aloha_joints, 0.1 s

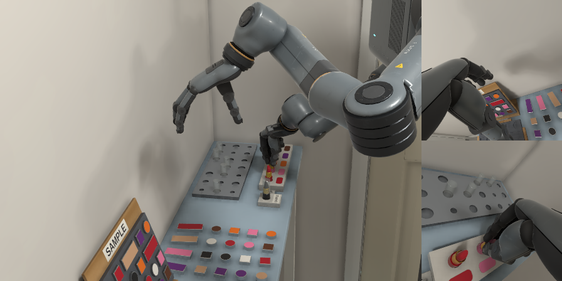R joints -30 26 -25 108 -28 -73 101, 317 -343 47, 1 0 -100, 40 -92 1, 2, tips 17 37 124, 24 54 124, 6 57 125, -13 42 57. L joints 49 54 -58 131 34 -90 79, 511 78 364, 0 0 -100, -100 0 0, 96, tips 17 13 122, 29 -106 123, 6 -107 125, -18 -107 121. Torso joints 913. Base. Camera 552 1168 821, -4 -91 -42, -100 6 -4
[0.850, 0.943, -1.010, 2.291, 0.588, -1.566, 1.380, 1.00, 0.017, 0.013, 0.122, 0.029, -0.106, 0.123, 0.006, -0.107, 0.125, -0.018, -0.107, 0.121, -0.516, 0.448, -0.432, 1.880, -0.488, -1.281, 1.763, 0.02, 0.017, 0.037, 0.124, 0.024, 0.054, 0.124, 0.006, 0.057, 0.125, -0.013, 0.042, 0.057, 0.913, 0.000, 0.000, 0.000]

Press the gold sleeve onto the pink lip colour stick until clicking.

[0.863, 0.927, -1.014, 2.272, 0.594, -1.571, 1.375, 1.00, 0.017, 0.013, 0.122, 0.029, -0.106, 0.123, 0.006, -0.107, 0.125, -0.018, -0.107, 0.121, -0.500, 0.444, -0.435, 1.826, -0.475, -1.251, 1.773, 0.00, 0.019, 0.053, 0.119, 0.024, 0.049, 0.122, 0.006, 0.047, 0.121, -0.013, 0.042, 0.057, 0.911, 0.000, 0.000, 0.000]
